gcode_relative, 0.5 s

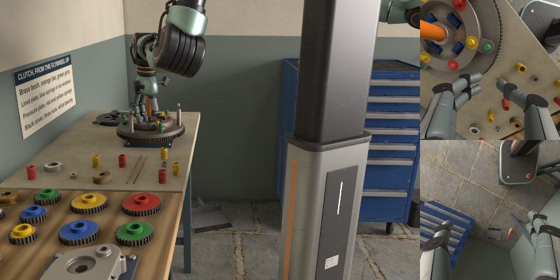R 301 -339 227, 0 0 -100, 0 100 0, 126, tips 0 -75 146, 12 74 147, -12 74 147. L 340 323 109, 10 1 -99, -97 -22 -10, 23, tips 0 19 143, 12 -21 145, -12 -21 145. Base. Camera -804 709 455, 83 -45 -32, -47 -88 1

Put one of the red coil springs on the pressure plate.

T1 G91 G1 X-0.1 Y1.2 Z0.5
T2 G91 G1 X-18.7 Y136.0 Z-18.5 A-0.2 B1.6 C18.4 S30.4
T2 M100 (thumb) 0.0 9.1 3.6
T2 M100 (index) 0.0 -4.9 2.4
T2 M100 (middle) 0.0 -6.0 2.4
